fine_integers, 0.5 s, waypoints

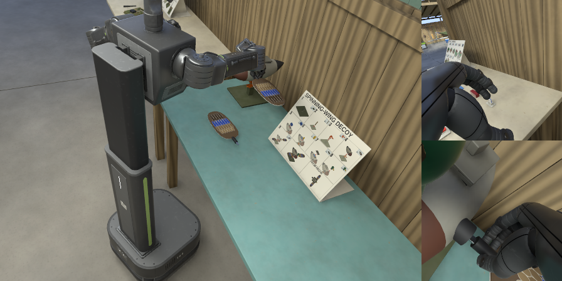R 666 -54 992, -2 -6 -100, 92 -39 1, 10, tips 13 26 104, 20 49 105, 5 50 105, -9 36 47, -18 35 43. L 545 429 1086, 57 -22 -79, -66 -69 -29, 50, tips 12 -7 104, 20 -70 105, 6 -70 105, -8 -34 55, -18 -33 50. Base. Camera -621 -886 1888, 56 48 -67, 70 -71 8
66585,-5353,99197,25848,17074,-823,1050,1296,2634,10402,1998,4912,10496,549,4976,10511,-879,3579,4684,-1829,3524,4252,54526,42873,108594,-26646,12203,-10055,5014,1231,-749,10402,1993,-7007,10518,573,-7040,10549,-830,-3399,5528,-1792,-3312,4990,0,0,0

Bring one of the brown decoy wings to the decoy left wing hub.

66729,-4930,99197,26144,17076,-312,0,1465,4342,9818,1817,3952,10122,518,4135,10073,-897,3599,4659,-1796,3523,4248,54526,42846,108598,-26637,12204,-10044,5007,1236,-753,10403,1948,-7024,10490,576,-7036,10552,-833,-3424,5553,-1747,-3340,4906,10,15,0
